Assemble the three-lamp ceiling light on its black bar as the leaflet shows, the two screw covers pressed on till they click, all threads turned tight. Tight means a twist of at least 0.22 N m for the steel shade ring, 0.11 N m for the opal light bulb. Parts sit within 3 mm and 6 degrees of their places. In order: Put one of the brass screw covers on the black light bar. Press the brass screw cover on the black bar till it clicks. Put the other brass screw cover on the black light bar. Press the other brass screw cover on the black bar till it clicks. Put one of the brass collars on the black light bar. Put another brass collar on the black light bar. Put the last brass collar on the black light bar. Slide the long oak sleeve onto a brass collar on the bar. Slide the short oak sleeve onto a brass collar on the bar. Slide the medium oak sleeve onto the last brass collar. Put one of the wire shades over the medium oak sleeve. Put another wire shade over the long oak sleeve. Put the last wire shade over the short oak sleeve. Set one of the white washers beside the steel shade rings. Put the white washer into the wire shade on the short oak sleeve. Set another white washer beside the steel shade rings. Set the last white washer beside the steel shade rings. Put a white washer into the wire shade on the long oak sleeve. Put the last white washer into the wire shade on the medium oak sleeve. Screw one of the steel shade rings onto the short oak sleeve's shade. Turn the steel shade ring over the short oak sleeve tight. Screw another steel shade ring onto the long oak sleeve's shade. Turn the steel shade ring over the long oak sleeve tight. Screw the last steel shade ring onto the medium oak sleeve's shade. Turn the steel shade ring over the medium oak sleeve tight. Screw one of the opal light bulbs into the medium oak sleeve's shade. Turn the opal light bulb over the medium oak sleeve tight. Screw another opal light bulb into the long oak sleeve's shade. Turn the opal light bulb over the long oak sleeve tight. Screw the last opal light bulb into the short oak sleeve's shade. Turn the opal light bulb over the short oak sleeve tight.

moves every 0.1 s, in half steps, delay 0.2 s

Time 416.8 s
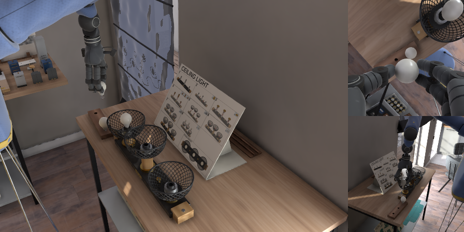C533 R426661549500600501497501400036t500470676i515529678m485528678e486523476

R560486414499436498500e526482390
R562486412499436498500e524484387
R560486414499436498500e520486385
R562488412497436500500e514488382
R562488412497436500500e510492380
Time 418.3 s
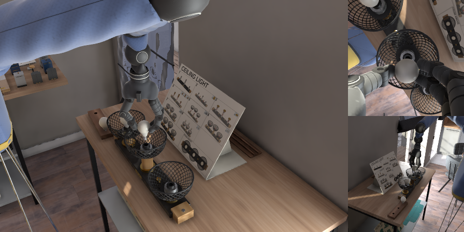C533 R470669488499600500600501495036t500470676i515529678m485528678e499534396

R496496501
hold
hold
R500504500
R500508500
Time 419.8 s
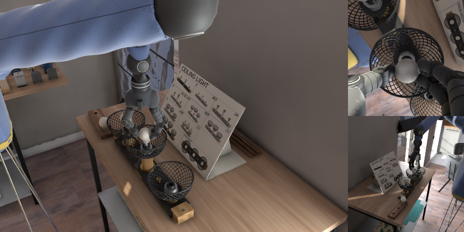C533 R471674488499600500600501495036t500470676i515529678m485528678e500539397

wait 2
R497498500500506500500
R496498498500540500500t500508498m500494499
R494500500500574500500
R494502500500590500500e502512493
R496500498500594500500
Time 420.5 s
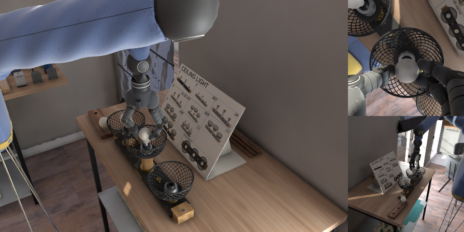C533 R471674488499600500594501466036t500470676i515529678m485528678e500540396

R496500498500594500500
R496500498500594500500e500514494
R494500500500594500500
R494500500500594500500e500510500
R496500498498594501500
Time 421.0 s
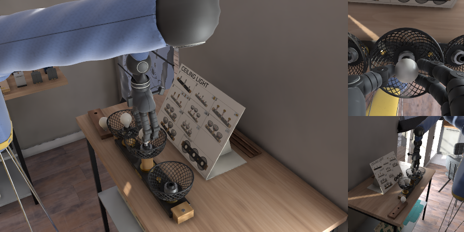C533 R471674488500600501533501406036t500470677i515528678m485527678e501542395

R494500500498594501500
R494502500500594500500e502512496
R494502500500594500500
R494500500498594501500e502510499
R496500498498594501500
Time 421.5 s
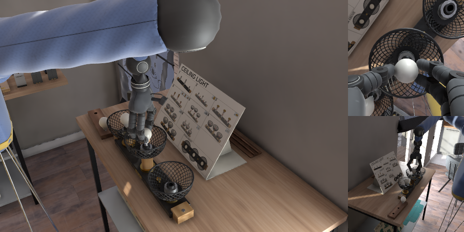C533 R471674489500600501440501420036t500469677i515528678m485527678e501544395

R496502498498594501500e500510497
R496500498500594500500
R494500500500594500500
R496502498498594501500e503514495
R496502498498592501500
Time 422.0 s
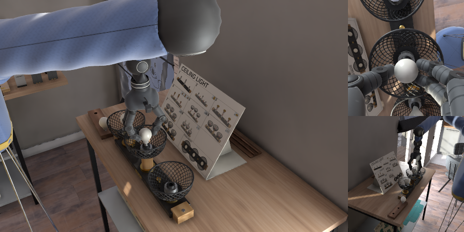C533 R471674489501600501400501497036t500469677i515528678m485527678e501546395

R494500500498594501500e502510496
R496500498501594502500
R496502498501594502500e500514487
R496500498500594503500
R494500500498594501500e502510493
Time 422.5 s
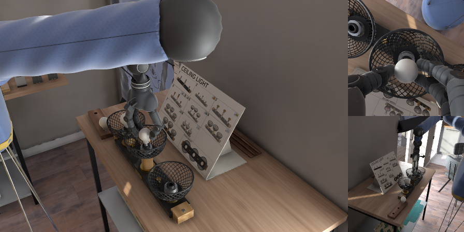C533 R471675488501600500429500570035t500469677i515528678m485527678e502548394

R494500500500594500500
R494500500500594500500e501512486
R493500498501594502500
R493500498501594502500e498510489
R494500500501594502500
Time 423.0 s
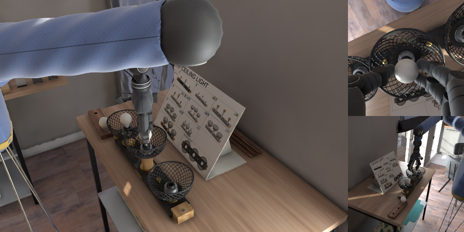C533 R471675488500600500510500599036t500470676i515528678m485527678e502550394

R494500500500586500500t500506498i500494498m500496499
R494500500500554500500t500502500i500498500m500499500
Rt500499500i500501500m500501500
R493500501t500497500i500502500m500502500
R493500501500494500500t500496500i500503500m500503500
